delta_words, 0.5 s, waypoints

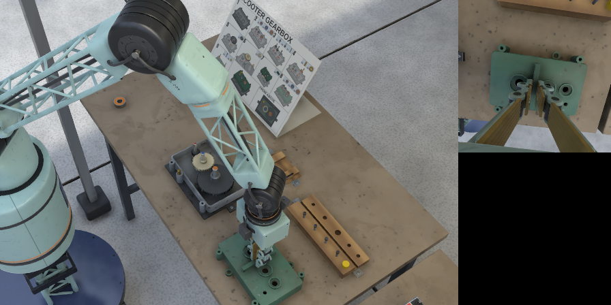R 83 1479 763, 0 100 0, 54 0 -84, 12. Camera 1547, 0 80 60, 100 0 0

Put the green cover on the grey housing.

R left 1 up 26 away 1 ccw 1 close 11
